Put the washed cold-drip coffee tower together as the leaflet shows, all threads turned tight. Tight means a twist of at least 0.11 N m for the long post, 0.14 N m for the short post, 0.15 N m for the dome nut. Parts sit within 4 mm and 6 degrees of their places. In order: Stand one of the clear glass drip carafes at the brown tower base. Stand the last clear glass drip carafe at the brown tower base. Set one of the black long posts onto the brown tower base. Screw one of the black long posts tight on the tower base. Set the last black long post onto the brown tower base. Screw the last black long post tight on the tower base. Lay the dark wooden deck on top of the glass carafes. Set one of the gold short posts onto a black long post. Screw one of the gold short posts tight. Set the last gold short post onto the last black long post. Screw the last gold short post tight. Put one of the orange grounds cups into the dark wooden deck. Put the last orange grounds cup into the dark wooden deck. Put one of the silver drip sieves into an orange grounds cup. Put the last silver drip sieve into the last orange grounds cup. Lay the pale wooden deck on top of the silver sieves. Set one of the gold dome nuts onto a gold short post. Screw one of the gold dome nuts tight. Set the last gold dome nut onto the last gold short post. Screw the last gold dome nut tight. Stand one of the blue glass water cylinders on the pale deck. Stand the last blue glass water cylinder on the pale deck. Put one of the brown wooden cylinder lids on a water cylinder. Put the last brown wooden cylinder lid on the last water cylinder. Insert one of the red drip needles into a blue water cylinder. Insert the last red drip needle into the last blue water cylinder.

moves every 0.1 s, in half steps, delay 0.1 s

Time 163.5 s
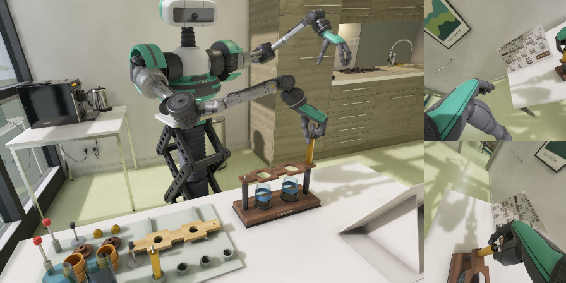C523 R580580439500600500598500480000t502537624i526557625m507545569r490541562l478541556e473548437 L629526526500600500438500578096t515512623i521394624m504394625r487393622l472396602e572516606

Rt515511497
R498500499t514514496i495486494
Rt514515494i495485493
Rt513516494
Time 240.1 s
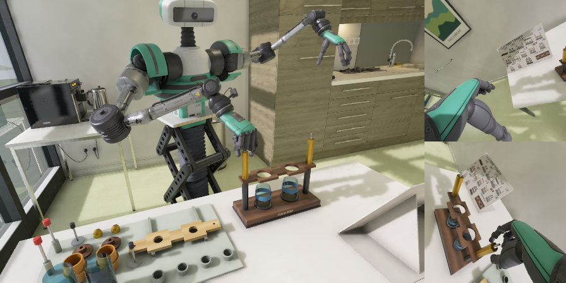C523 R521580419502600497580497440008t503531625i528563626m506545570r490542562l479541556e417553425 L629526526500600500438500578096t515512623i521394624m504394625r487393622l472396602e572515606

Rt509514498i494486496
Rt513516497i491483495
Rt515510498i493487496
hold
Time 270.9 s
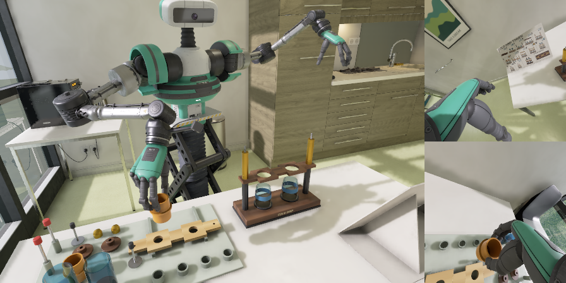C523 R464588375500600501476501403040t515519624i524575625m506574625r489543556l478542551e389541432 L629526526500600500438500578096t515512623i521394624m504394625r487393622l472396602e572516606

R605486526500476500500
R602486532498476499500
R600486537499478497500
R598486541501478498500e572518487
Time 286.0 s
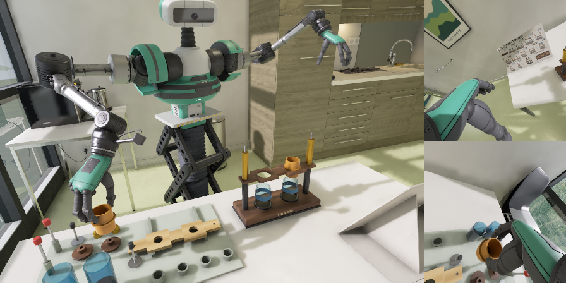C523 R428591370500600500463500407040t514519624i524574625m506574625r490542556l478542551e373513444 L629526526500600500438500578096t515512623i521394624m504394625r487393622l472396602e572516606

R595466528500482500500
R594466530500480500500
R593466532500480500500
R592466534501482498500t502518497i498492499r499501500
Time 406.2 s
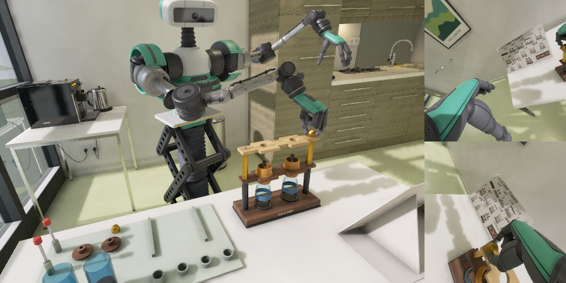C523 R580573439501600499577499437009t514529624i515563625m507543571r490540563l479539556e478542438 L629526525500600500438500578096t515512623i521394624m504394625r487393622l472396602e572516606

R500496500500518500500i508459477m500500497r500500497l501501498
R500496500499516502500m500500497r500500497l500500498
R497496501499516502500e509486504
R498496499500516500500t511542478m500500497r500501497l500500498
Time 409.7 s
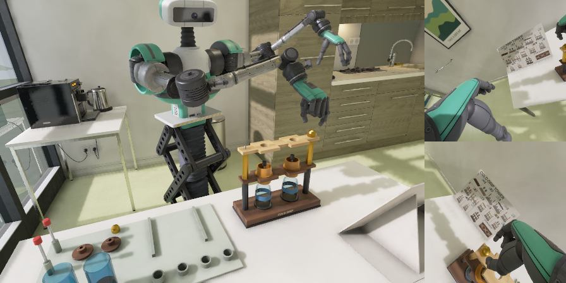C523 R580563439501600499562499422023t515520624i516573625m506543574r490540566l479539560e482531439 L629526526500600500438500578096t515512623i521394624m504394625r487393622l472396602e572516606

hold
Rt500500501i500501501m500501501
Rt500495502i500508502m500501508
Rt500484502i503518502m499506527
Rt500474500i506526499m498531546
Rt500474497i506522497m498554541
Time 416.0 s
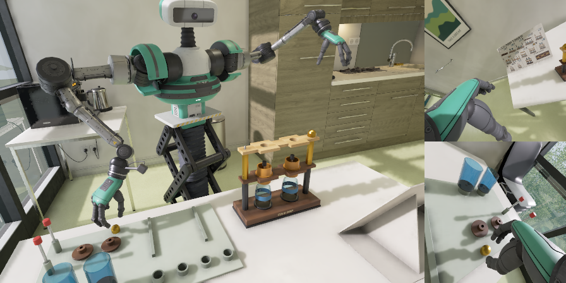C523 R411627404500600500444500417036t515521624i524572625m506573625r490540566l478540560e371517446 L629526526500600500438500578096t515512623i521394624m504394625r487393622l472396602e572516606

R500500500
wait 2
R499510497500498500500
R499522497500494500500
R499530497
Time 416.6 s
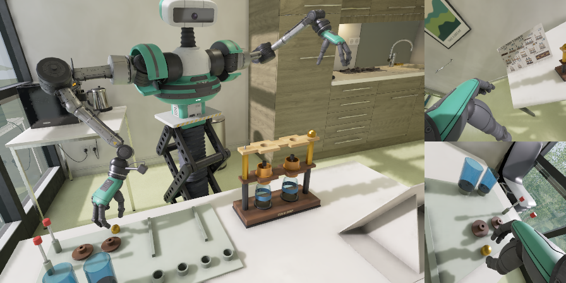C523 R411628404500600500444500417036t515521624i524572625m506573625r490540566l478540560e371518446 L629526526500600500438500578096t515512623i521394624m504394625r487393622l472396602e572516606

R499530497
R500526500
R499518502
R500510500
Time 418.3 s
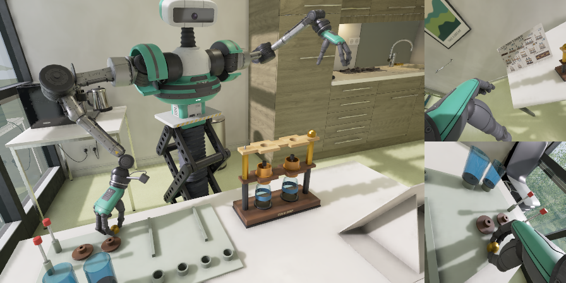C523 R411636403500600500446500416020t516531623i524565625m506566625r490540562l479540556e373523443 L629526526500600500438500578096t515512623i521394624m504394625r487393622l472396602e572516606

Ri499493498r500500497l500501498
R500490500
R502472501m499493497r500501497l500501498
R505454498
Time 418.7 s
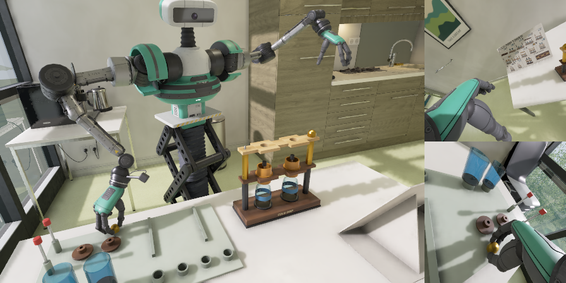C523 R412635403500600501446500416020t515530623i524564625m506565625r491540559l479541554e373522443 L629526525500600500438500578096t515512623i521394624m504394625r487393622l472396602e572516606

R513442495500498500500t500514496l500501498
R525442494500490500500r499501499
R536454493500476500500
R545464492500468500500
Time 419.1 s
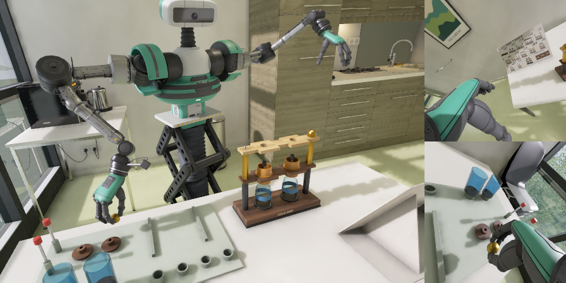C523 R416623402500600500451500413019t515530623i524564625m506565625r490541557l478542552e371516447 L629526526500600500438500578096t515512623i521394624m504394625r487393622l472396602e572516606

R553470491501464498500r500502499
R555474490501464498500
R555474490500464500500
R556474493500464500500
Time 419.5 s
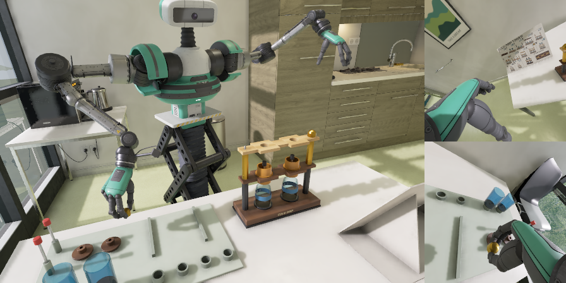C523 R427617400500600501476501403019t515530623i524564625m506565625r490543556l478542551e370515448 L629526526500600500438500578096t515512623i521394624m504394625r487393622l472396602e572516606

R556474493500464500500e497506501
R555472495501462498500
R556470497501462498500
R556468502498466499500
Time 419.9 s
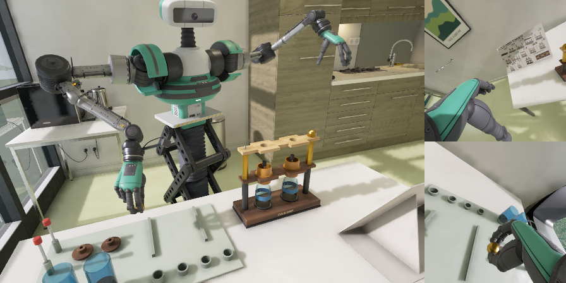C523 R439611399499600501504501400019t515530623i524564625m506565625r490543556l478542551e370516447 L629526526500600500438500578096t515512623i521394624m504394625r487393622l472396602e572516606

R562466504498470499500
R572460507501476498500
R583452512501482498500
R588448519500486500500
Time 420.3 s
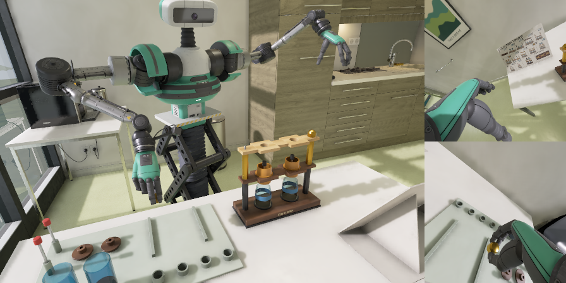C523 R454602400500600500525500403019t514530623i524564625m506565625r490543556l478542551e372517445 L629526526500600500438500578096t515512623i521394624m504394625r487393622l472396602e572516606

R588446523500488500500
R588446525500488500500
R588446525500488500500
R587446527500488500500
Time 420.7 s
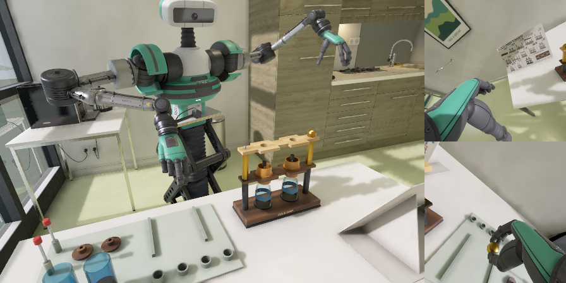C523 R473591405500600500534500406019t514530623i524564625m506565625r490543556l478542551e379525437 L629526526500600500438500578096t515512623i521394624m504394625r487393622l472396602e572516606

R587446527500488500500e567528454
R587446527500488500500
R587444527500486500500
R587446527501486498500
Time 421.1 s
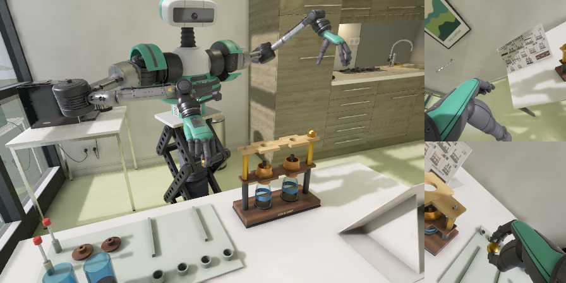C523 R493579411499600500543500410019t514530623i524564625m506565625r490543556l478542551e394532427 L629526526500600500438500578096t515512623i521394624m504394625r487393622l472396602e572516606

R583448525501488498500
R575452523500490500500
R567456522500490500500
R558464518500492500500e561494486
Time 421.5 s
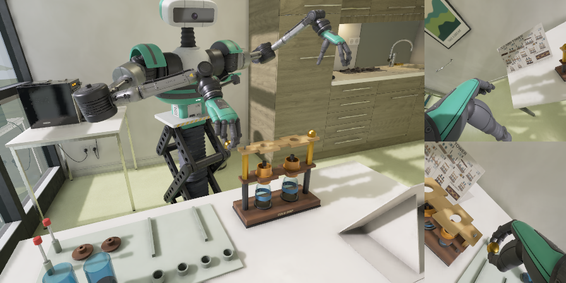C523 R510568416499600500550501414019t514530623i524564625m506565625r490543556l478542551e413535420 L629526526500600500438500578096t515512623i521394624m504394625r487393622l472396602e572516606

R546472515498494499500e553488491
R534478511499494497500
R525482507501496498500
R515488505
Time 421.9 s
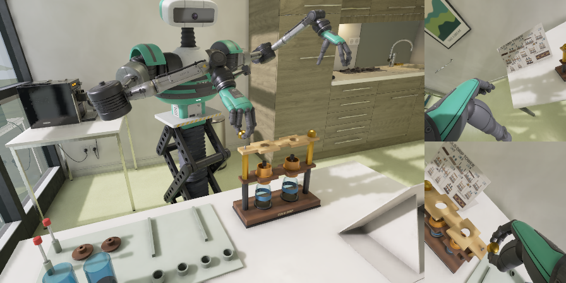C523 R520562419500600500555500416019t514530623i524564625m506565625r490543556l478542551e424533417 L629526526500600500438500578096t515512623i521394624m504394625r487393622l472396602e572516606

hold
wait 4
R498500499
hold
hold
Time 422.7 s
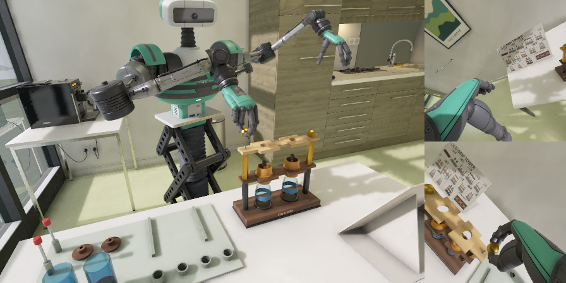C523 R521561419500600500555500416019t514530623i524564625m506565625r490543556l478542551e426533417 L629526526500600500438500578096t515512623i521394624m504394625r487393622l472396602e572516606

hold
R499502502
R499506502
R499508502
R500510500
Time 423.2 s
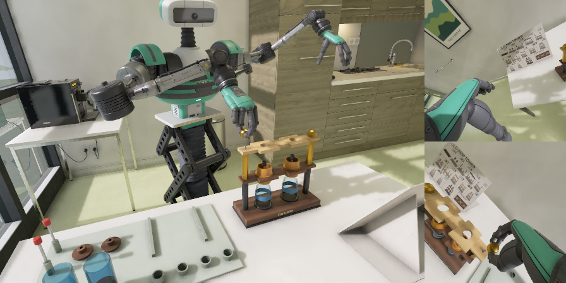C523 R521562419500600500555500416019t514530623i524564625m506565625r490543556l478542551e426533417 L629526526500600500438500578096t515512623i521394624m504394625r487393622l472396602e572516606

R500510500
R500510500
R500510500
R500512500
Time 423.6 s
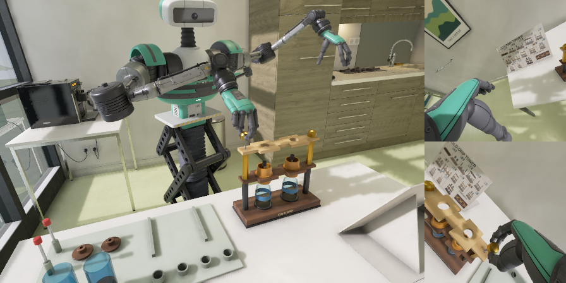C523 R521564419500600500555500416019t514530623i524564625m506565625r490543556l478542551e426534417 L629526526500600500438500578096t515512623i521394624m504394625r487393622l472396602e572516606

R499512502
R499510502
R500510500
R500510500
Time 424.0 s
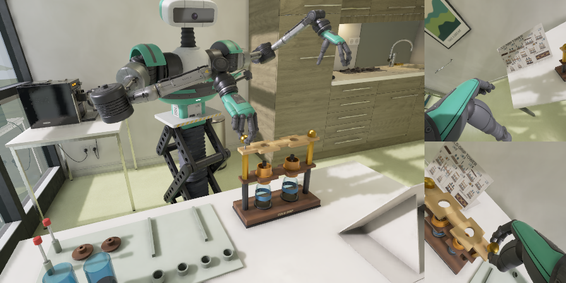C523 R521567419500600500555500416019t514530623i524564625m506565625r490543556l478542551e426535418 L629526526500600500438500578096t515512623i521394624m504394625r487393622l472396602e572516606

R500510500
R500510500
R498510499
R498510499
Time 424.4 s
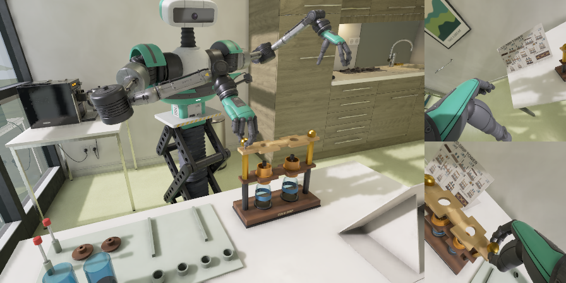C523 R521570419500600500555500416019t514530623i524564625m506565625r490543556l478542551e425536418 L629526526500600500438500578096t515512623i521394624m504394625r487393622l472396602e572516606

R500510500
R499512502
R499508502
hold
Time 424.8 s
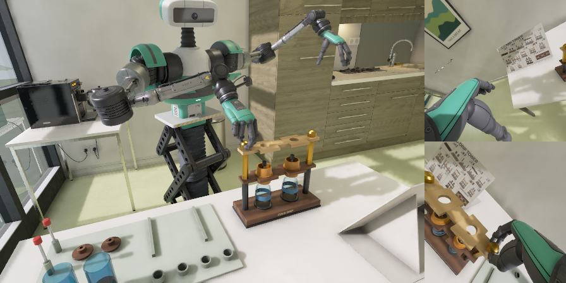C523 R521572419500600500555500416019t515530623i524564625m506565625r490543556l478542551e425537418 L629526526500600500438500578096t515512623i521394624m504394625r487393622l472396602e572516606

hold
Rt501508498i499495499m500496499
R498500499t500501500i500499500m500499500
Rt500499500i500501500m500501500
Rt500499500i500501500m500501500
Rt500498500i500502500m500502500
Rt500497500i500502500m500502500
Rt500493500i500506500m500506500r500499502l500499502
Ri500506500r500499504l501498503
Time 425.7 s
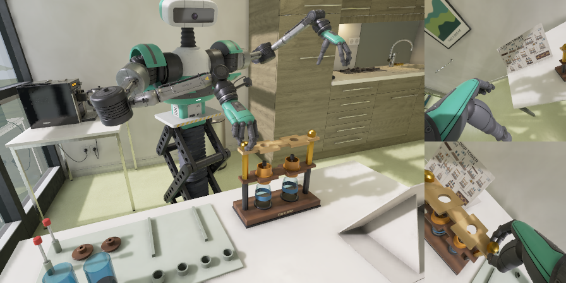C523 R521572419500600500555500416025t515527624i524567625m506568625r490543556l478542551e425537418 L629526526500600500438500578096t515512623i521394624m504394625r487393622l472396602e572516606

Rr500497505l501497504
Rt500498500m501501500r500499506l501499505
Rr500500504
R500498500r500501503l500500503
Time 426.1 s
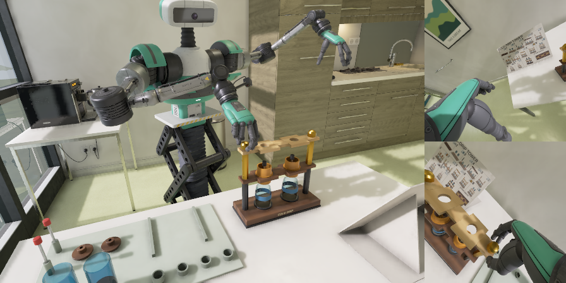C523 R521572419500600500555500416037t515521624i524573625m506573625r490540561l479539556e425537418 L629526526500600500438500578096t515512623i521394624m504394625r487393622l472396602e572516606

R500494500r500500502
R500482500l500500502
R501472498r500499501
R501468498r500499501
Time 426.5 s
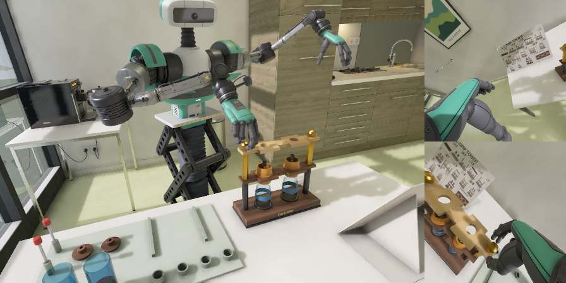C523 R521571419500600500555500416037t515521624i524573625m507573625r490541565l479539559e425537418 L629526526500600500438500578096t515512623i521394624m504394625r487393622l472396602e572516606

R501474498498500499500
R501486498
hold
hold
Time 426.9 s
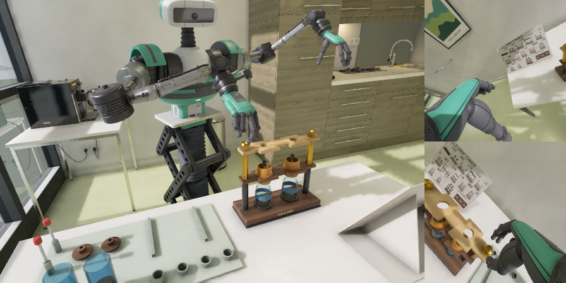C523 R521566419500600499555499416037t515521624i524573625m507573625r490540566l479539560e426535418 L629526526500600500438500578096t515512623i521394624m504394625r487393622l472396602e572516606

hold
Rt500497501i499503501m500498499
Rt500488502i497513502m499485490
Rt500477501i495524501m498475474
Rt500473499i493526498m499474460
Rt501478497i494519496m499486463
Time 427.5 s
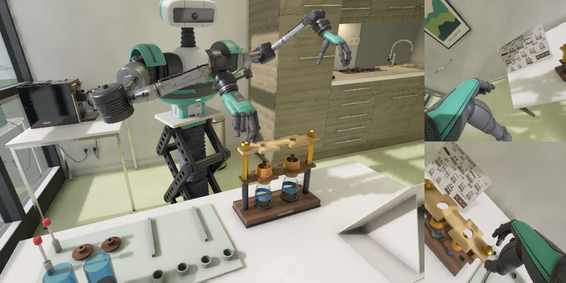C523 R521565419500600499555499416048t514509626i521587628m506557613r490540566l479539560e426535418 L629526526500600500438500578096t515512623i521394624m504394625r487393622l472396602e572516606

hold
Rm501499494
Rm501500496
Rt500506501i500499500
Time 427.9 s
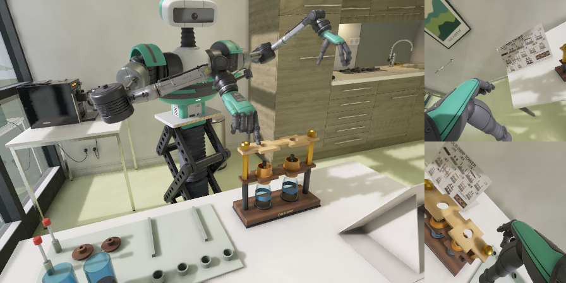C523 R521566419500600499555499416071t515488623i516606624m505543577r490540566l479539560e426535418 L629526526500600500438500578096t515512623i521394624m504394625r487393622l472396602e572516606

Rt500512502i500493502
R500502500t500516501i500489501
R500504500t500513500i500485501
R499504502t500511500i500488500
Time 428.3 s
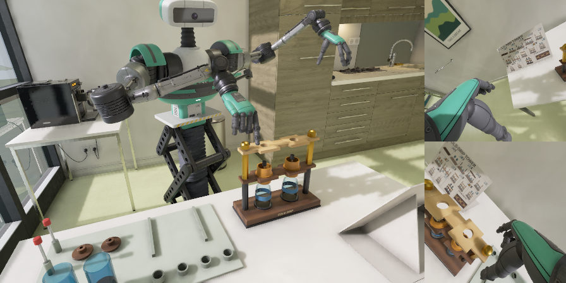C523 R521566419500600499555499416057t515499625i516599625m506544574r490540566l479539560e426535418 L629526526500600500438500578096t515512623i521394624m504394625r487393622l472396602e572516606

R499504502t499512500i499488500
Rt499511500i499487500
R500502500t500507500i500488500
R500504500i500494500
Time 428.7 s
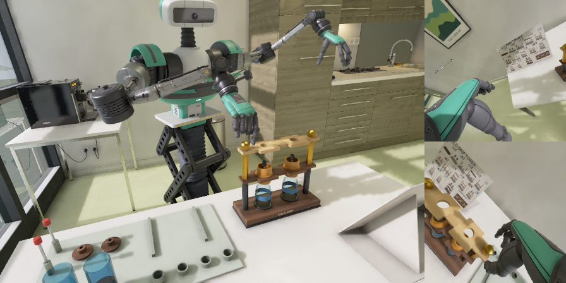C523 R521567419500600499555499416034t515514624i515582625m506543574r490540566l479539560e426536418 L629526526500600500438500578096t515512623i521394624m504394625r487393622l472396602e572516606

R500504500t500502500i500495500
R500504500t500502500i500496500
Rt500503500
R498504499t500501500
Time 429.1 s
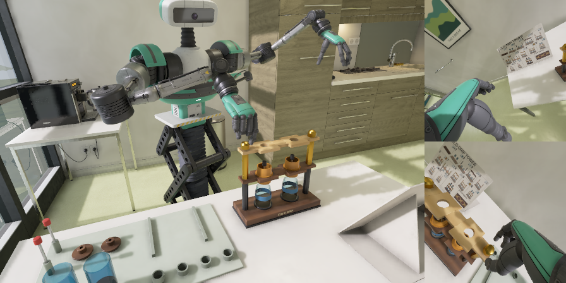C523 R521567419500600499555499416026t515517624i515574625m506543574r490540566l479539560e426536418 L629526526500600500438500578096t515512623i521394624m504394625r487393622l472396602e572516606

Rt501506499i501493499m500500499r500500499l500500499
R500504500t500502500i500499500m500501500r500500501l501500500
Ri500501500m500500501
R500504500m500500501r500500501
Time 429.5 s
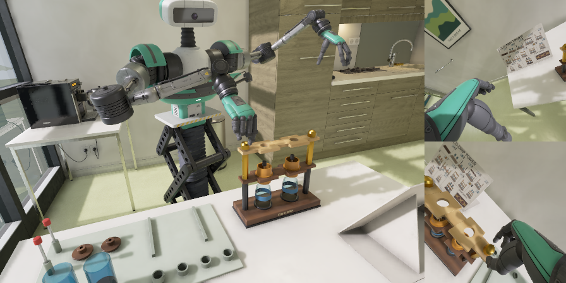C523 R521568419500600499555499416019t515522624i516569625m506543574r490540565l479539559e425536418 L629526526500600500438500578096t515512623i521394624m504394625r487393622l472396602e572516606

R500504500
hold
R500502500
R500504500
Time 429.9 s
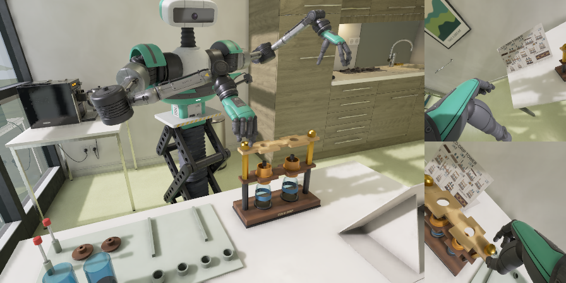C523 R521569419500600499555499416022t515521624i515572625m506543575r490540566l479539560e425537418 L629526526500600500438500578096t515512623i521394624m504394625r487393622l472396602e572516606

R499506502
R499508502
R500510500
R500510500
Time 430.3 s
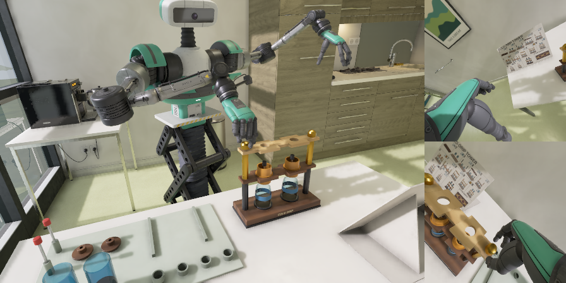C523 R521571419500600499555499416022t515521624i515572625m506543575r490540566l479539560e425537418 L629526526500600500438500578096t515512623i521394624m504394625r487393622l472396602e572516606

R500506500
R500504500
hold
hold
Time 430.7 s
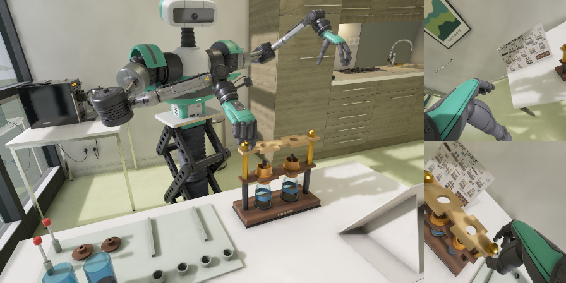C523 R521572419500600499555499416022t515521624i515572625m506543575r490540566l479539560e425538418 L629526526500600500438500578096t515512623i521394624m504394625r487393622l472396602e572516606

hold
Rt500505500i500496500
Rt500506500
Ri500496500
Rt500505500i500495500
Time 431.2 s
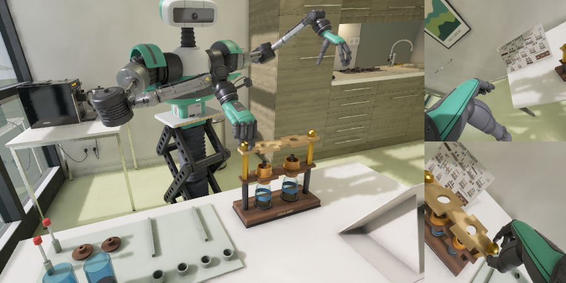C523 R521572419500600499555499416016t515525624i516569625m506543575r490540566l479539560e425538418 L629526526500600500438500578096t515512623i521394624m504394625r487393622l472396602e572516606

Rt500504500
Rt500502500i500495500
Rt500505499i500495499m500500499r500500499l500500499
Rt501512497i501489497m500500497r500500497l500500497
Rt501518494i502484494
Rm500500497r500500497l500500497
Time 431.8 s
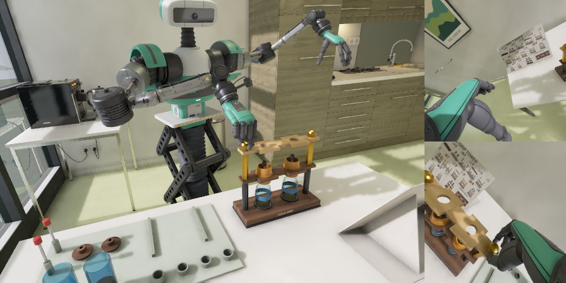C523 R521572419500600499555499416012t515528625i515566626m506544573r490540565l479539559e425538418 L629526526500600500438500578096t515512623i521394624m504394625r487393622l472396602e572516606

Rt501518495i503483495m500500497r500500497l500500497
Rm500500497r500500497
Rm500500497r500500497l501501498
R500500500m500500497r500500497l501501498
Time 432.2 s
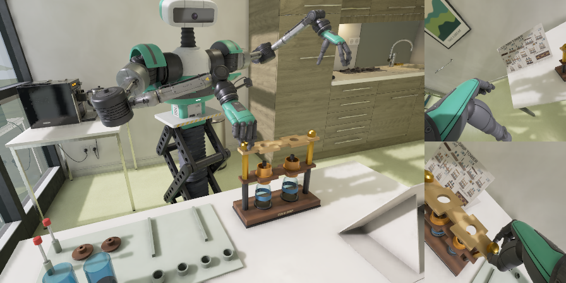C523 R521572419500600499555499416010t515529624i516565625m506544570r490540561l479539555e425538418 L629526526500600500438500578096t515512623i521394624m504394625r487393622l472396602e572516606

hold
Rm500500497r500501498l500500498
hold
Rm500500497r499501498l499501498
hold
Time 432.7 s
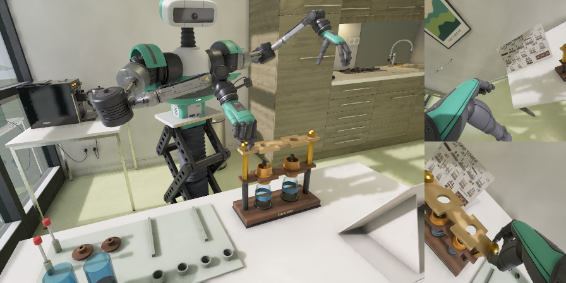C523 R521572419500600499555499416010t515529624i516565625m507544565r491540558l479540552e425538418 L629526526500600500438500578096t515512623i521394624m504394625r487393622l472396602e572516606

hold
Rm500501499r500502499
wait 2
Rt501512497i501488497m500499501r500499501l500500501
Rt500498500i500502500m500499502r500499502
Rt499495500i501505500m500499503r500499503l500499502
Rt494497500i506503500m500500503l501499502
Rt488501500i511499500m500500503r500499502l501499502
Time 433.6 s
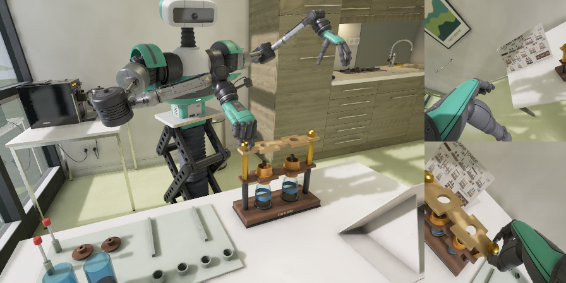C523 R521572419500600499555499416014t515527624i516568625m507544565r490541558l478541552e425538418 L629526526500600500438500578096t515512623i521394624m504394625r487393622l472396602e572516606

Rt485506500i514494500r500499502
Rt489508500i511492500m500500502l500500501
Rt498510500i503491499l500500501
Rt508514499i495486497r500500501l500500501
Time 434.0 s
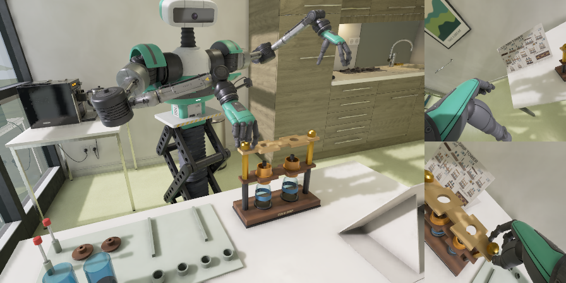C523 R521573419500600499555499416009t500530625i531564626m506544568r490540560l478540554e425538418 L629526526500600500438500578096t515512623i521394624m504394625r487393622l472396602e572516606

Rt514517497i491483494m500500501
Rt516511499i493487496r500500501
Rt515511498i492487495l500500501
Rt515512498r500500501
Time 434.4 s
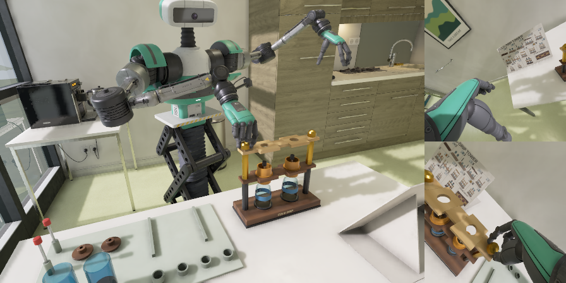C523 R521573419500600499555499416002t502535625i530559625m506544569r490540561l478540555e425538418 L629526526500600500438500578096t515512623i521394624m504394625r487393622l472396602e572516606

Rt514513496i492486494m500500501
Rt515515495
Rt515517494i494485493
Ri495484493
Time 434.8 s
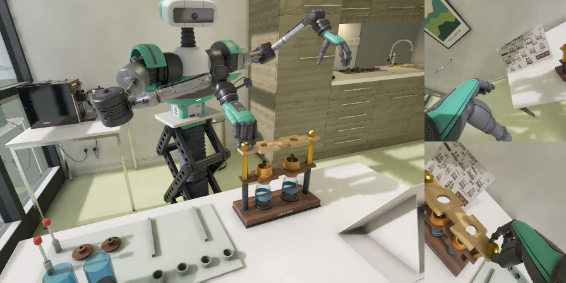C523 R521572419500600499555499416007t506531625i524562626m506544570r490540562l478540556e425538418 L629526526500600500438500578096t515512623i521394624m504394625r487393622l472396602e572516606

Rt512519493i495483493
Rt511520493
Rt504500499i496501500
Rt501497499i498504500
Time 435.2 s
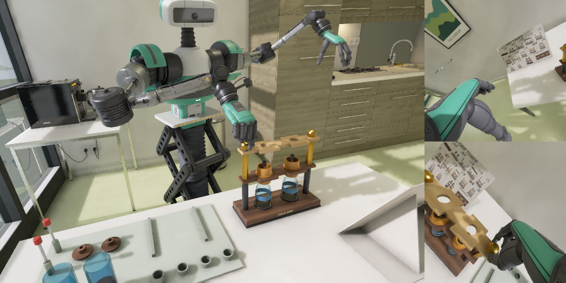C523 R521573419500600499555499416010t515529625i516564625m506544570r490540562l478540556e425538418 L629526526500600500438500578096t515512623i521394624m504394625r487393622l472396602e572516606

Rt500496500i499505500
Rt496497500i503503500
Rt490500500i510500500
Rt485505500i515496500
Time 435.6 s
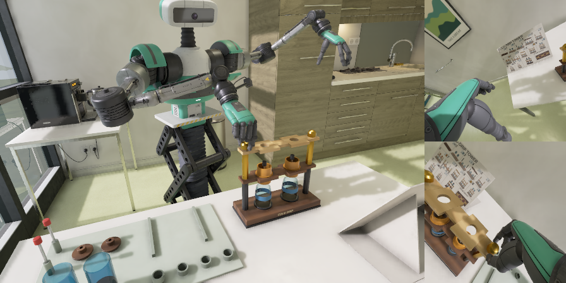C523 R521572419500600499555499416016t516525625i515569626m507544570r490540562l478540556e425538418 L629526526500600500438500578096t515512623i521394624m504394625r487393622l472396602e572516606

Rt485508500i514493500
Rt493509500i507491499
Rt504513499i498488498
Rt512516498i492484495
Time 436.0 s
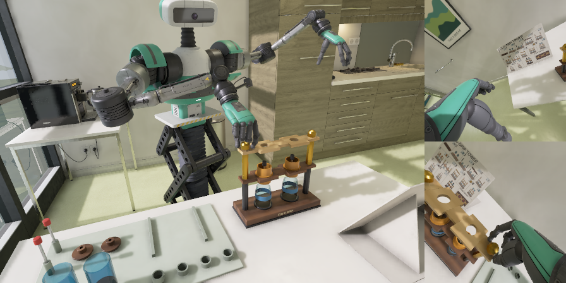C523 R521572419500600499555499416007t499531625i532563626m507544570r490540562l478540556e425538418 L629526526500600500438500578096t515512623i521394624m504394625r487393622l472396602e572516606

Rt513517497i491484494
Rt515511499i492487496
Rt515511498i493487495
Rt516512497i493487494
